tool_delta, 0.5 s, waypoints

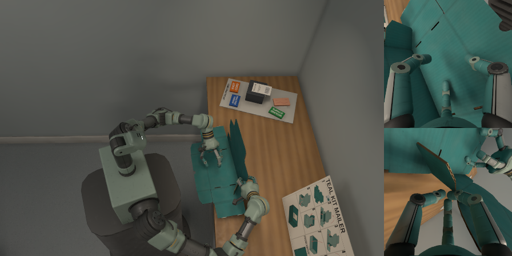R 265 1413 660, -10 57 81, -8 -82 57, 7, tips 0 -14 147, 7 2 144, -12 7 146. L 126 1468 785, 25 73 -64, -96 28 -6, 73, tips 0 45 147, 39 -22 147, -34 -26 146. Base. Camera 2356, 0 82 57, 100 0 0

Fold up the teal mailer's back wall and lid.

R561504514509499501516t500499500i517520507m500500500 L496505510497502498513t500500500i500499500m473511501 B500500500
